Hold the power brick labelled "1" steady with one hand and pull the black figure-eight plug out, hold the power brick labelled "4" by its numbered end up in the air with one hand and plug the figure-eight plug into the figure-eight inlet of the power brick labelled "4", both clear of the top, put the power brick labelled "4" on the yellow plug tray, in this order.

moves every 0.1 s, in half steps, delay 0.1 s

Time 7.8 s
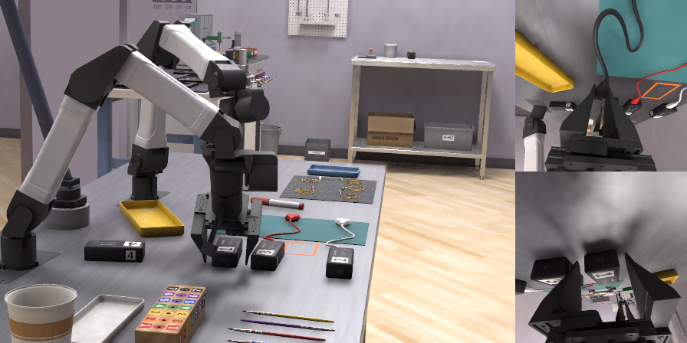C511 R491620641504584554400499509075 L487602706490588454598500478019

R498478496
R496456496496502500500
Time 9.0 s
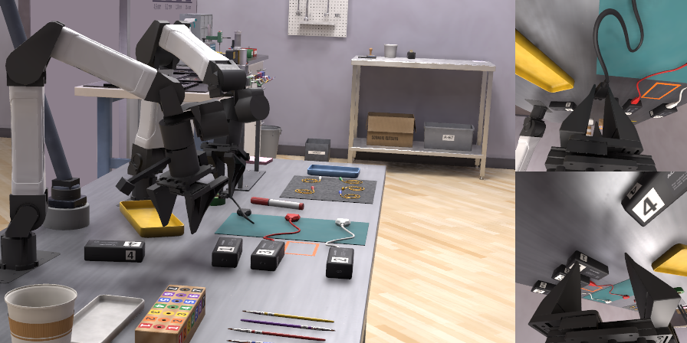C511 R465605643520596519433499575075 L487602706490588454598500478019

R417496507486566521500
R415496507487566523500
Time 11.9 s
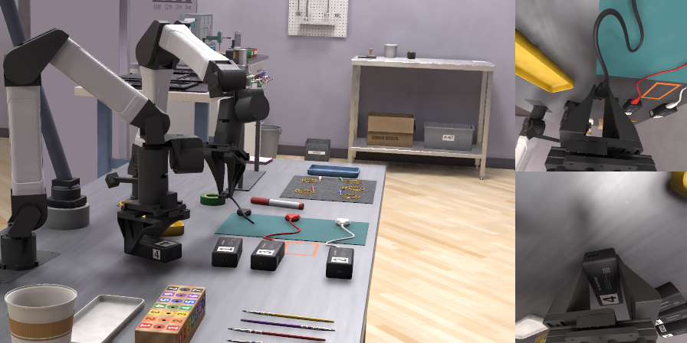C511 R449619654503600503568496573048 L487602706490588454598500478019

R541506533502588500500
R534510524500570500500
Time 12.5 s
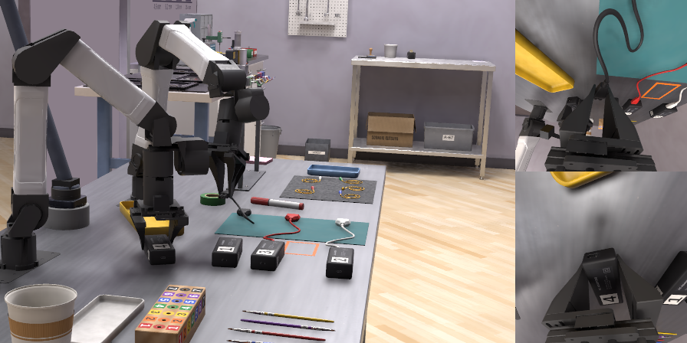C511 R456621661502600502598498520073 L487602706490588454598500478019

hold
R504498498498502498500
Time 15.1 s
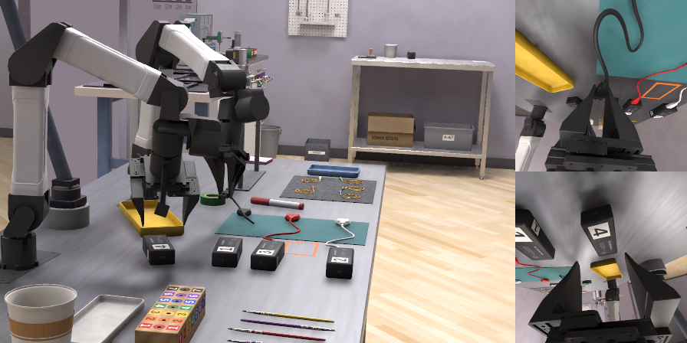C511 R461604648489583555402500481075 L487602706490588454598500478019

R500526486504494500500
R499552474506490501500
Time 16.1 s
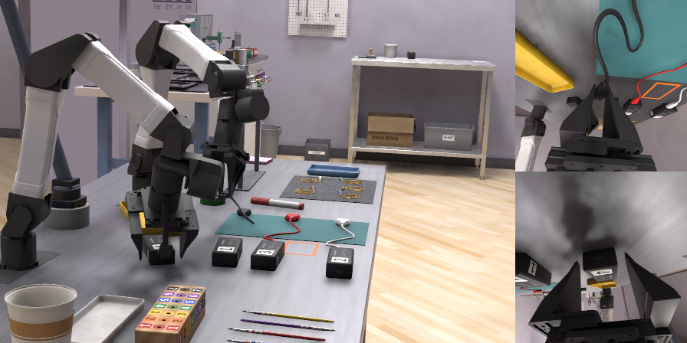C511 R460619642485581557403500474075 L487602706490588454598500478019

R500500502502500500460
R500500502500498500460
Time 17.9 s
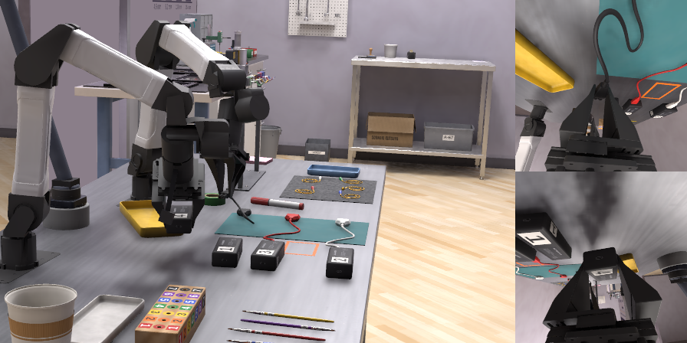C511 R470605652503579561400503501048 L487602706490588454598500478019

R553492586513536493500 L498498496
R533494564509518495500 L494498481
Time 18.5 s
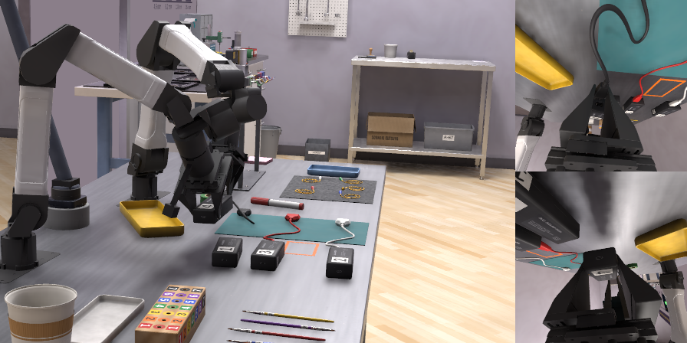C511 R481604670522575562404505529048 L486602702490588453598500478019

R510494505502500496500
hold
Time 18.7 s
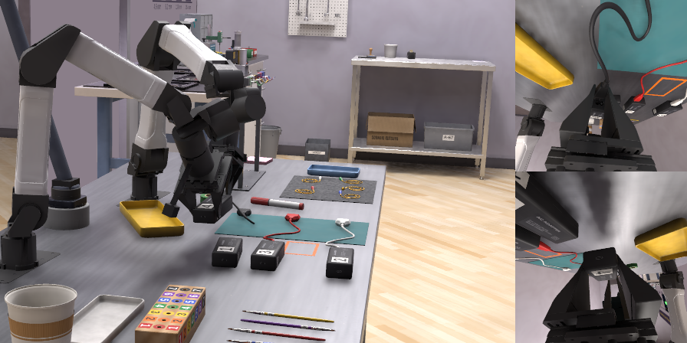C511 R481604670522575562404505529048 L486602701489588453597500478019

R507494507
R502492516502500500500
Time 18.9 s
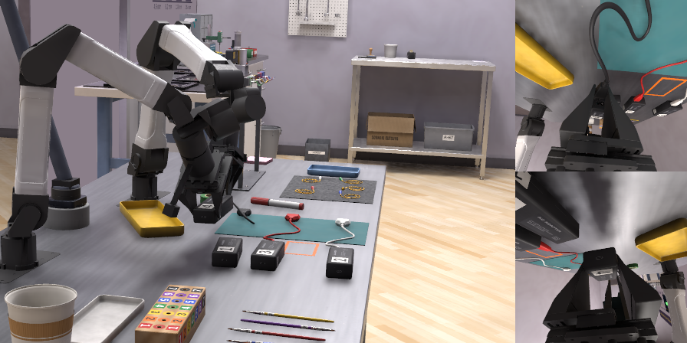C511 R481604670523575562404505529048 L485602701489588453597500478019

R501492524502500504500
R503492528
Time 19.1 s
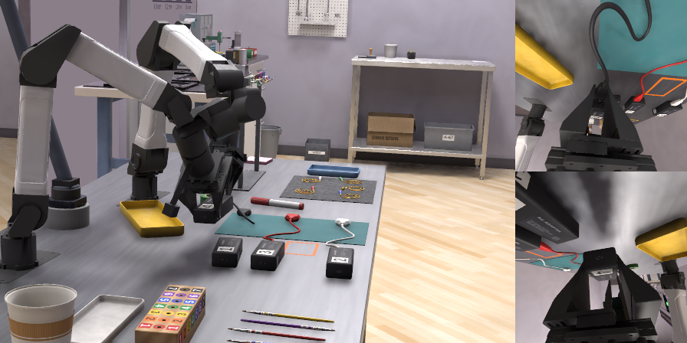C511 R480604671522576562405504529048 L485602701489588453597500478019

R507492527504500500500
R510492523
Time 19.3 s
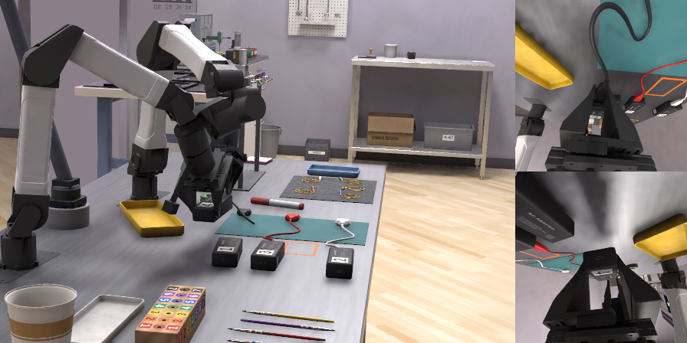C511 R480604673521576561404502530048 L485602701489588453597500478019

R512492521 L502500498
R514490522507498495500 L503498492496500500500
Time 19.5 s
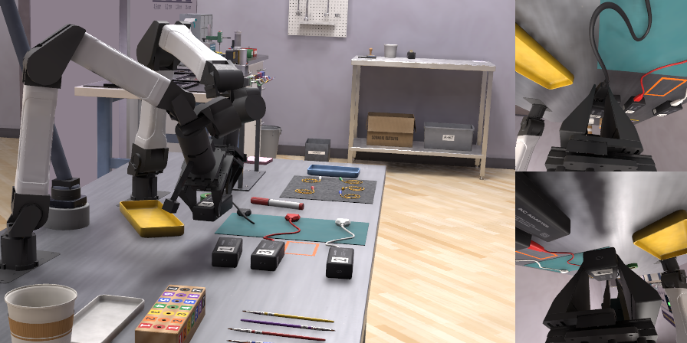C511 R480604675520576561405501530048 L485602701489588453597500478019

R517486524509496493500 L503496488492502499500
R521480528511494489500 L502492478488504501500
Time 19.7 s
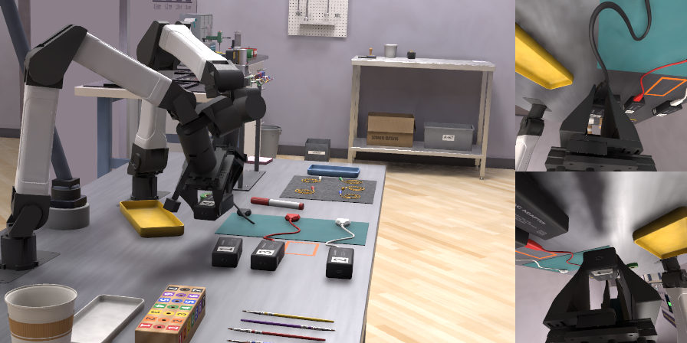C511 R481604676520576561405501530048 L486602701490588453598500478019

R524476535515494488500 L501488470484504500500
R522476535515494488500 L500488468
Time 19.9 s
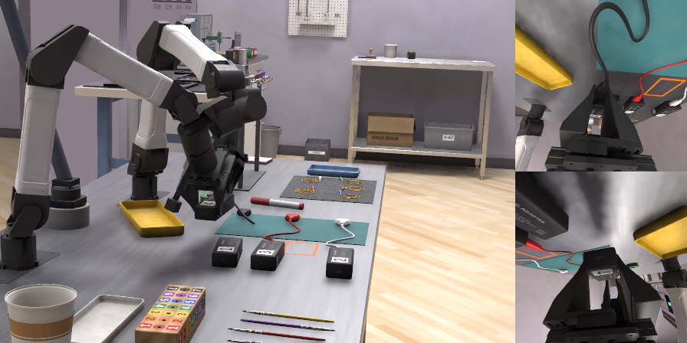C511 R481604676520576562404501530048 L486602701490588453597499478019

hold
L500488466
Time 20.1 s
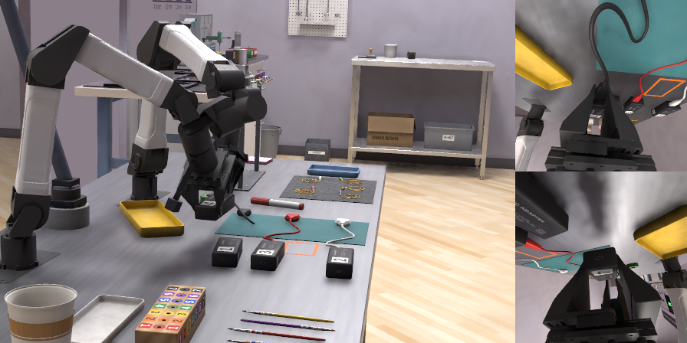C511 R481604677520576561404501530048 L486602701490588453598499478019

hold
R519476528 L500488468
R513484513511496493500 L500494482490502501500
R504492500504498496500 L501498494498500502500
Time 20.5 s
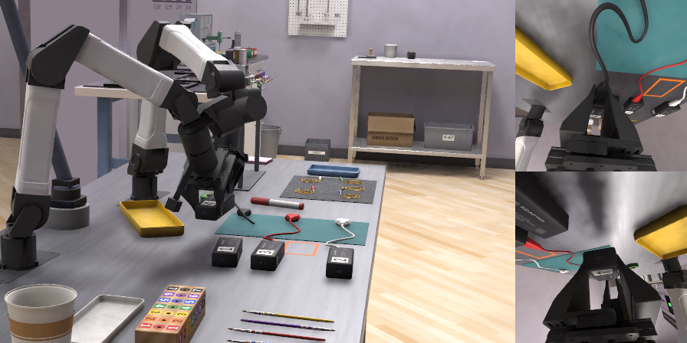C511 R481604676520576561404501530048 L486602702490588453598499478019

R500496498504500496500 L500500498500500500500
R500496502
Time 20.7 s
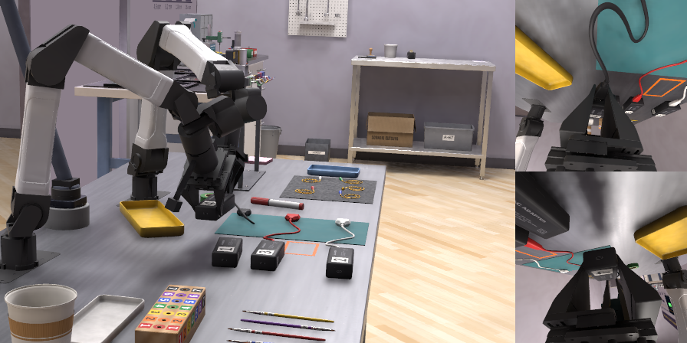C511 R481604675520577561405501530048 L486602702490588454598500478019

R507490513507498495500 L501498494496500500500
R512484521509496493500 L500496486494500501500
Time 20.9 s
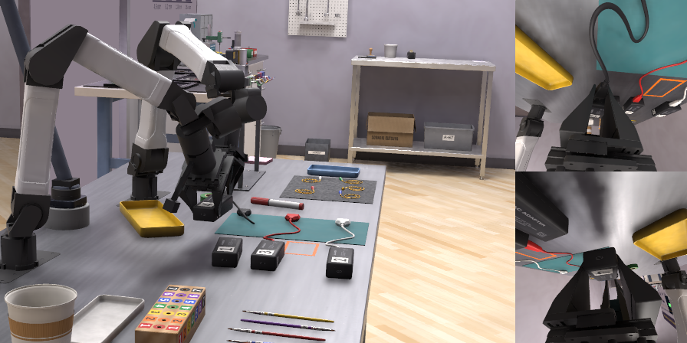C511 R480604675520577561405501530048 L486602702490588454598500478019

R519478530513496491500 L498492478490502501500
R520478536515494490500 L499490474486504500500
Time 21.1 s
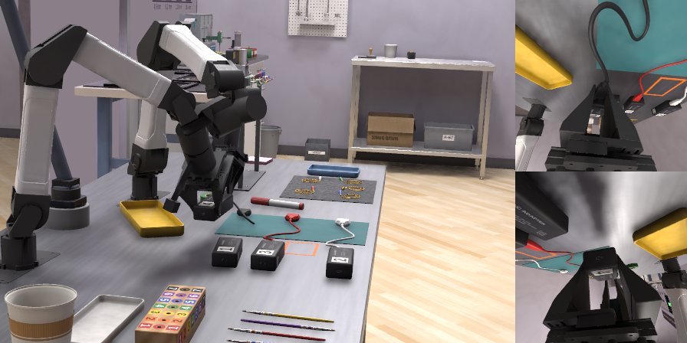C511 R481604676520576562405502530048 L486602701490587452597499478019

R520476534 L499490474
L499490472
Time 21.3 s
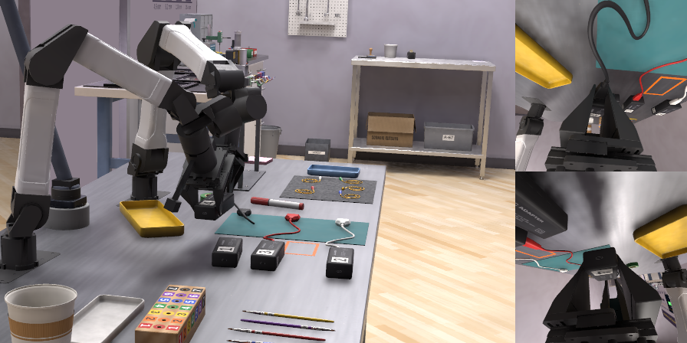C511 R481604677520576562405501530048 L486602701490587452597499478019

hold
hold
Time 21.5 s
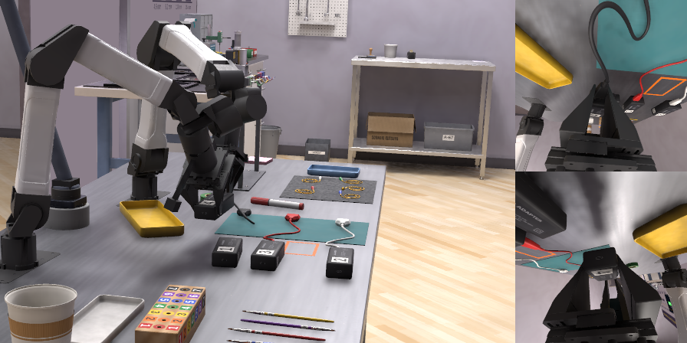C511 R481604677520576562405501530048 L486602701490587452597499478019

R532462554524488479500 L498478447474508501500
R546444577533484471500 L496468423460514502500
R554428594542480466500 L495456403450518501500
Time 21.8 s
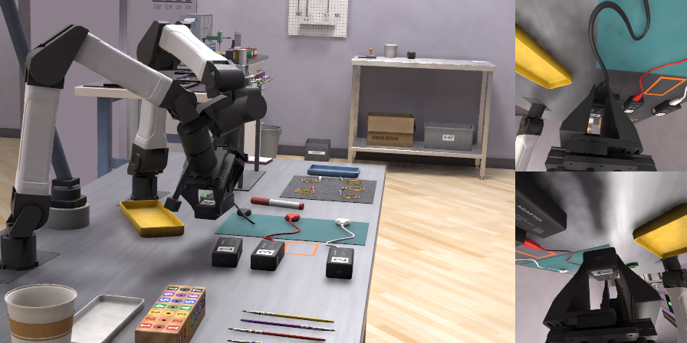C511 R481603678520576562404502529048 L486602700490587452597499478019

R559410605549474461500 L493444385439522501500
R562394613555470454500 L490432368429526502500
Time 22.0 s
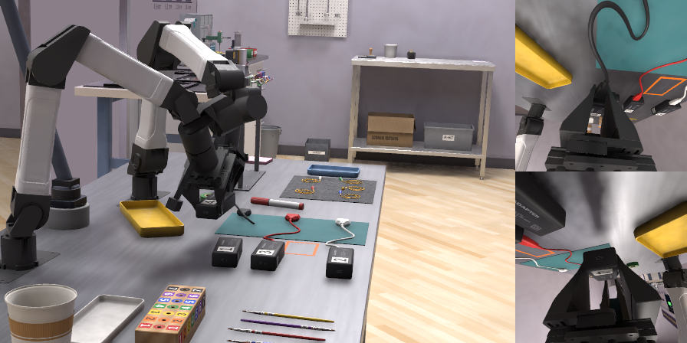C511 R482603679520575563404502529048 L486602700490587451597499477019

R567380624562466448500 L488418354421532501500
R568370632569462443500 L485410341415536503500
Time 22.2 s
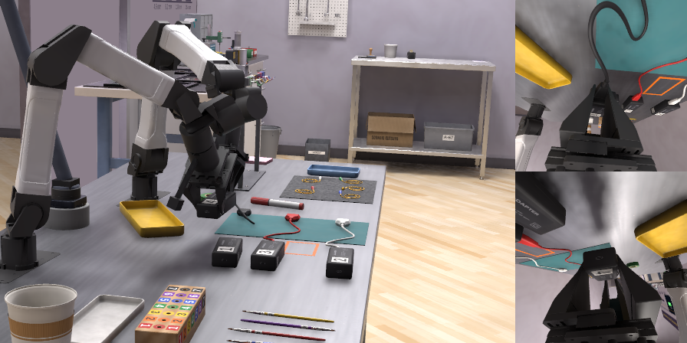C511 R482603680520575563404502529048 L486601700490586451597499478019

R567364638573460442500 L482404335409538502500
R564364636 L477406339
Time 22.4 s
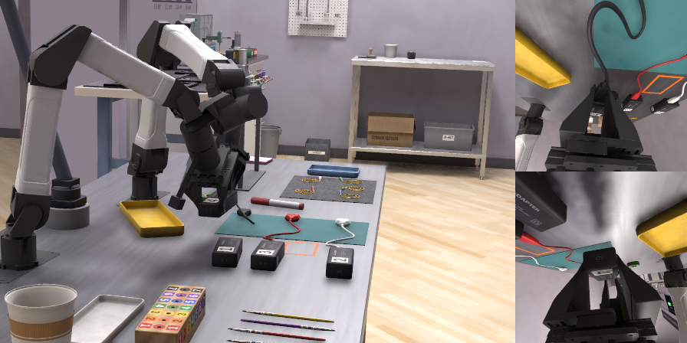C511 R483602681522574564404503529048 L487601699490586450597497477019

R560370631568460445500 L479410343413536505500
R553396608557468454500 L484432371429528504500
R543428583544478467500 L486456404447520504500
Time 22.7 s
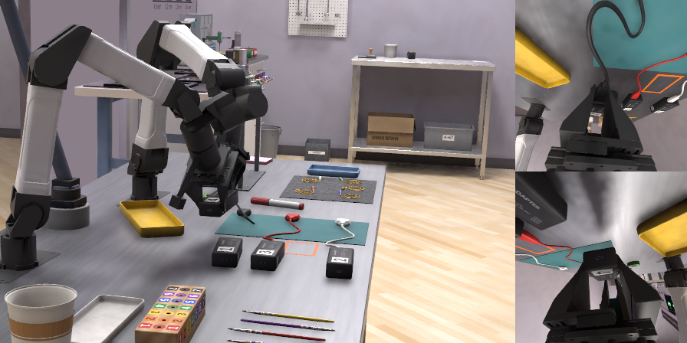C511 R483602681522574563404503529048 L487601699491586450597497477019

R532454556530486479500 L491476433465512504500
R521476528517492488500 L496492463483504504500
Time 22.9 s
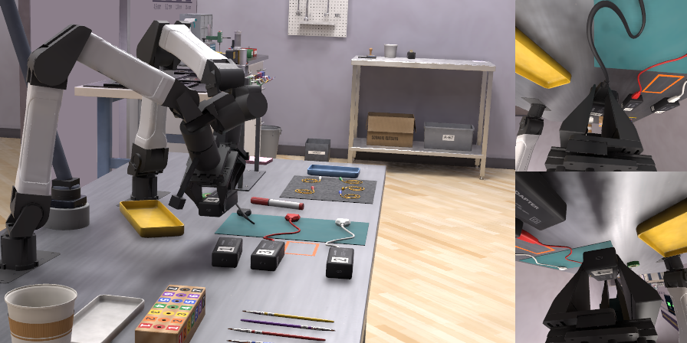C511 R483602680521575563404503529048 L486601700490586451597497477019

R506498503504500498500 L498502500502498504500
R492514481493504507500 L499512532516494502500
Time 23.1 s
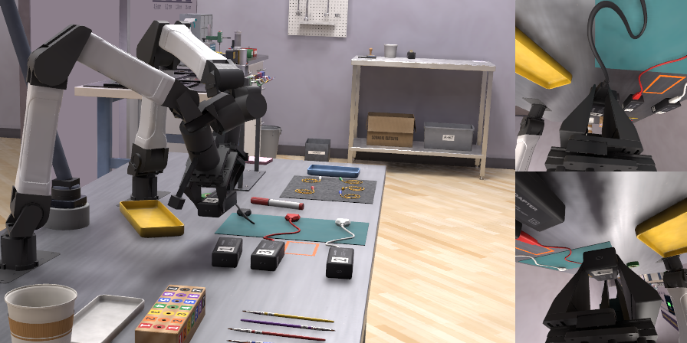C511 R482603679521576562404502529048 L486602700490587452597498477019

R490518479491504507500 L500512538518492502500
R490516483491504507500
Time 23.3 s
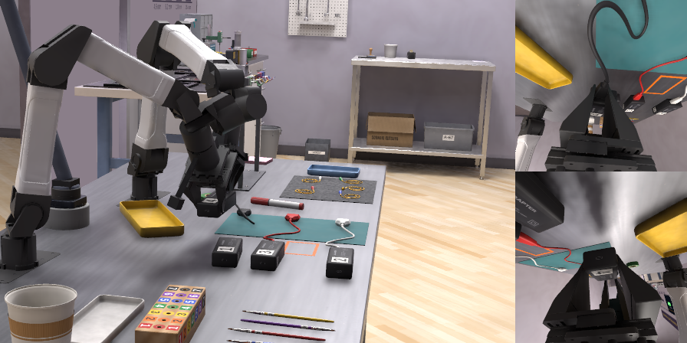C511 R482604678520577561405501530048 L486602702490588454597499477019

R490512485
L499508528
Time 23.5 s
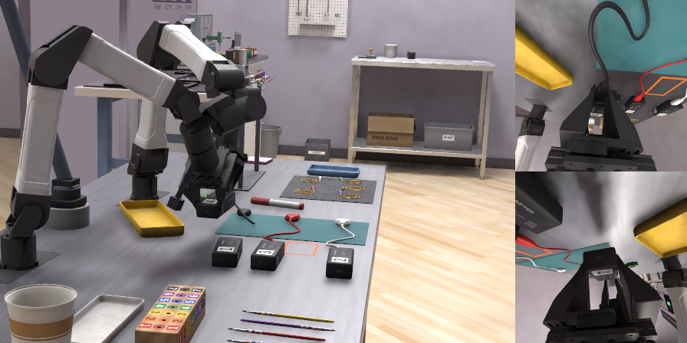C511 R482604678520577561405501530048 L486602702490588454597499477019

R492510485 L497508526
R498502496498502500500 L499504512506496501500
R506496505502500496500 L498498498500498500522
R506494505502500496500 L498498496498500500500
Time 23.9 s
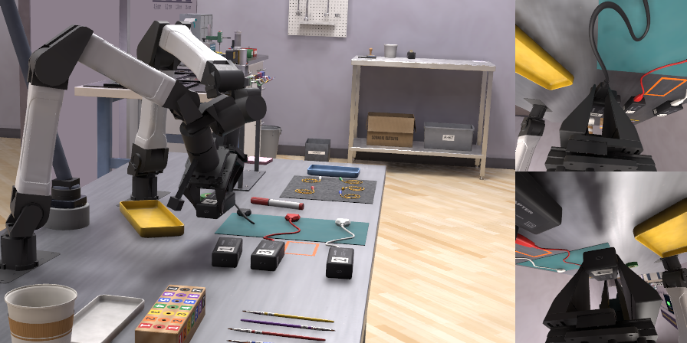C511 R482604679520576561404501530048 L486602702490588454597499478019

R508494503502500496500
hold
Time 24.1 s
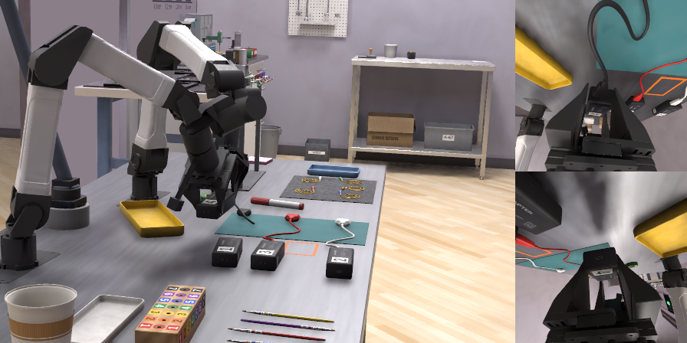C511 R482604679520576562404501529048 L486602701490588453597499477041

L502492504
L506456521500498500500
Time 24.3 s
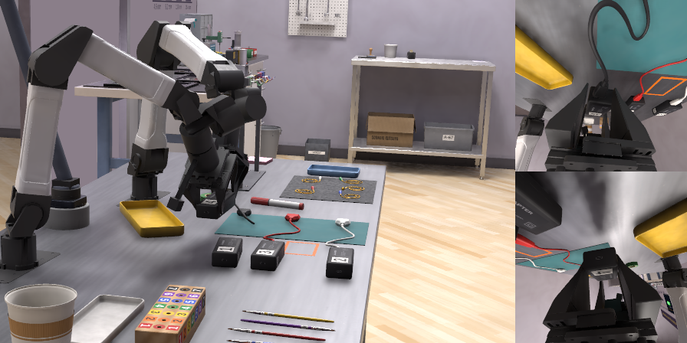C511 R482604679520576562404501529048 L486602701490588453597499477041

R499492510500496496500 L514418542500494500500
R466484536498474498500 L530416572500486500500
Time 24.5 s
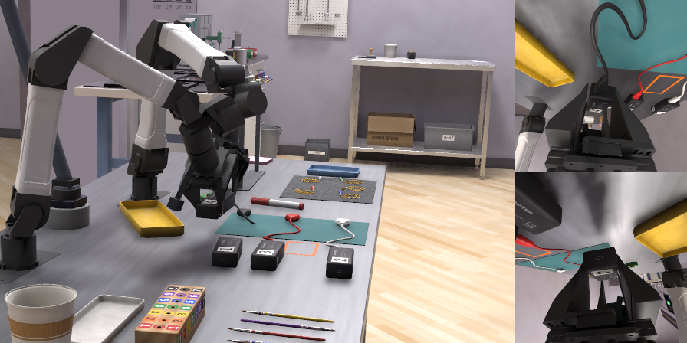C511 R482604679520576562404501529048 L487597703490588453598499478041

R427472564496450500500 L544436595500478502500
R402462584496434500500 L554458613500474502500
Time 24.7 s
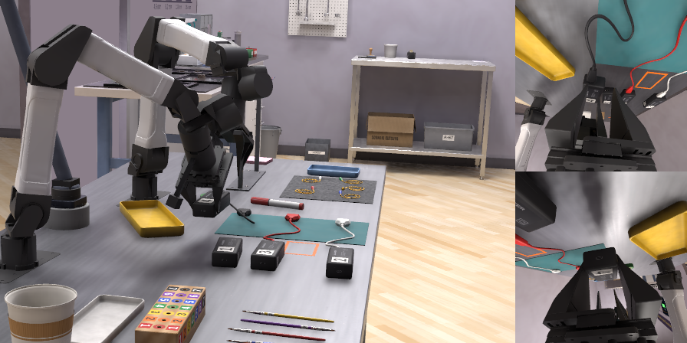C511 R477603682514578562402501521048 L490590711493588453599499483041

R398462589496430500500 L556468611500472500500
R398490589496430498500 L538482577500480500500
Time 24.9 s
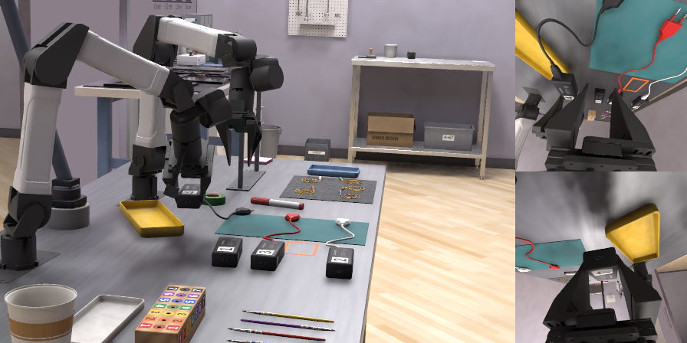C511 R465599691496580560400501493048 L497586724498588452600499494041

R404518584496436498500 L516492536
R435522557498456500500
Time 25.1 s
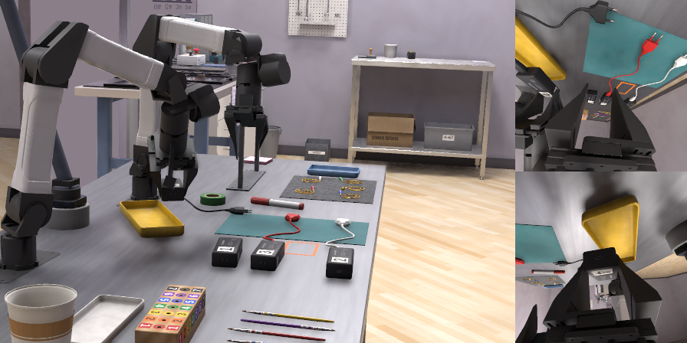C511 R458600697487581557403501477048 L499585728500588452600499498041

R470510531
hold
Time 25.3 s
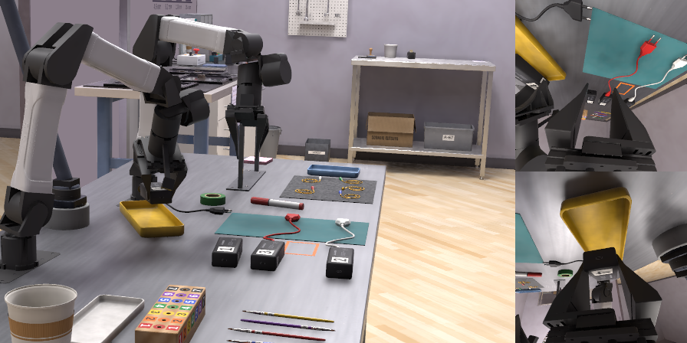C511 R452602701480582554406500465048 L499585729500588452600500499041

R499496508504498498500
hold
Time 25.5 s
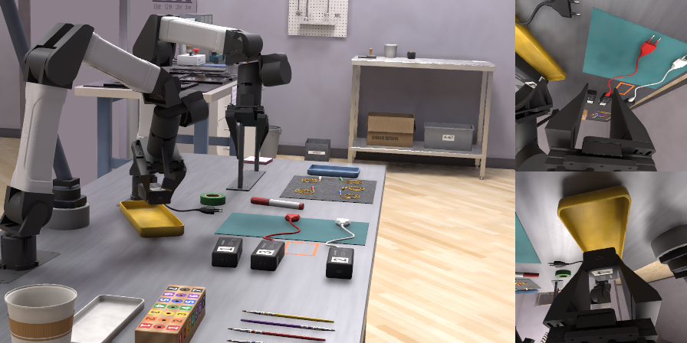C511 R452603701480582553407500464048 L499585729500588452600500499041

R499500508
R495522511508500497500
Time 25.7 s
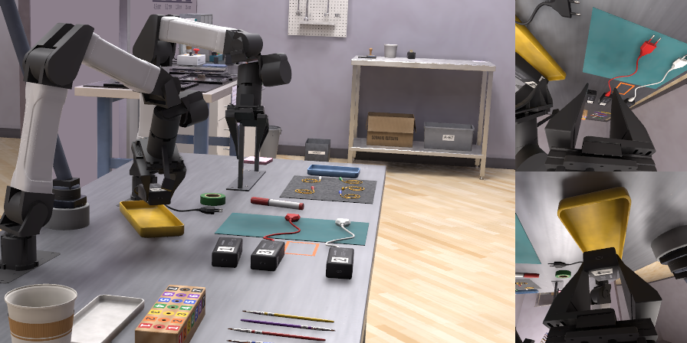C511 R452603701480582553407500464048 L499585729500588452600500499041

R493548513513500495500
R493560513510500497500
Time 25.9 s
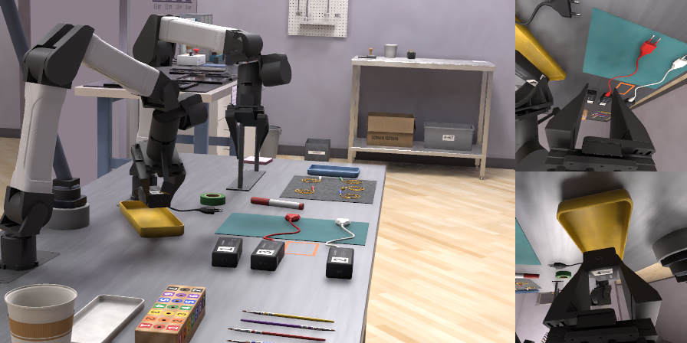C511 R451606702481582554406502465048 L499585729500588452600500499041

R497554512
R499540512
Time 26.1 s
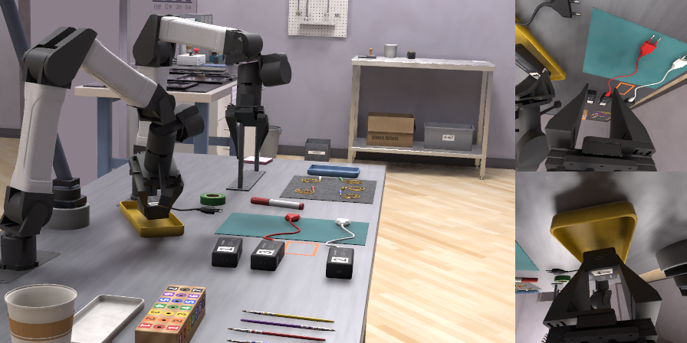C511 R451613702482581556406503465048 L499585729500588452600500499041

R499526510
hold
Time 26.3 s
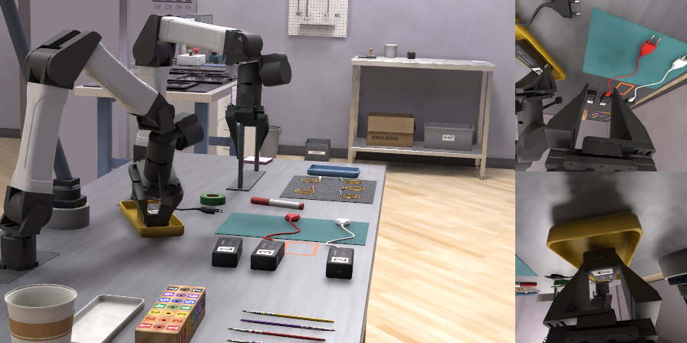C511 R451616703482580557406503465048 L499585729500588452600500499041

R501506506
hold
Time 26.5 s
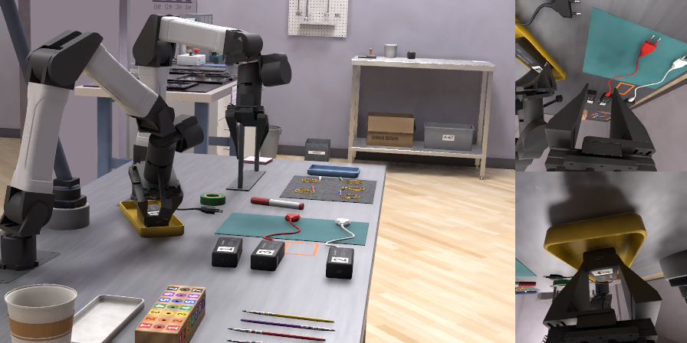C511 R451616703481580557407504465048 L499585729500588452600500499041

hold
R500502500500500500515
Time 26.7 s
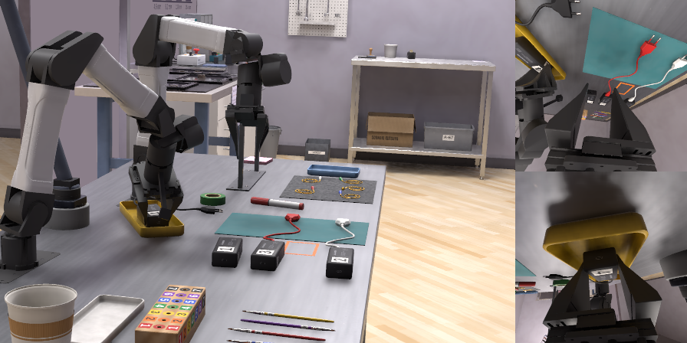C511 R450616704481580558407503464048 L499585729500588452600500499041

hold
hold
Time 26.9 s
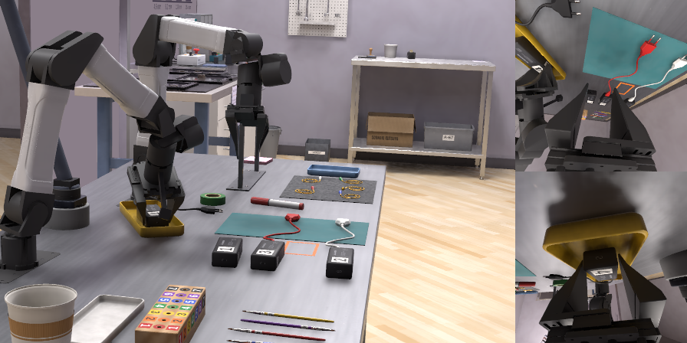C511 R450616703481580558407503464062 L499585729500588452600500499041

hold
R502496500
R500468500
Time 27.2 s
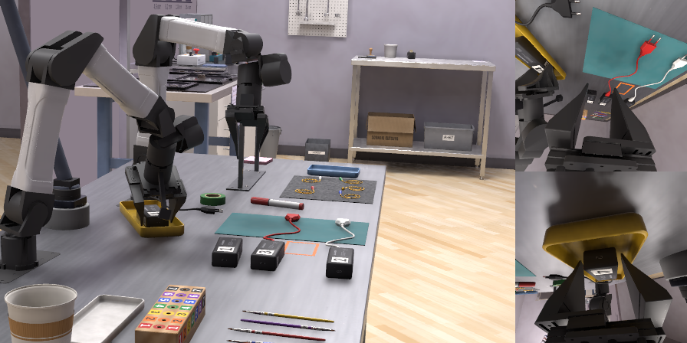C511 R450616703481580558407503464063 L499585729500588452600500499041

R498436496
R494418477
